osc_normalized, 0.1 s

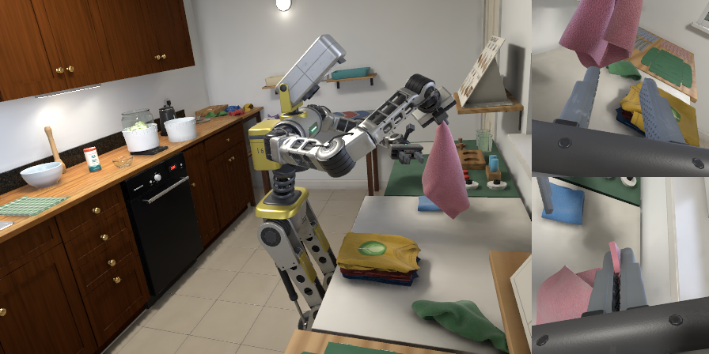R 551 -121 1207, 29 72 -63, 80 18 57, 3. L 461 6 1050, 34 -94 -5, -93 -35 13, 39. Base. Camera 519 -1425 1501, -38 87 -31, 92 36 -14

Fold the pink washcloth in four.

[0.001, -0.004, -0.001, 0.007, -0.001, 0.040, 1.00, 0.022, -0.007, -0.003, -0.015, 0.011, -0.033, 0.28, 0.000, 0.000, 0.000]
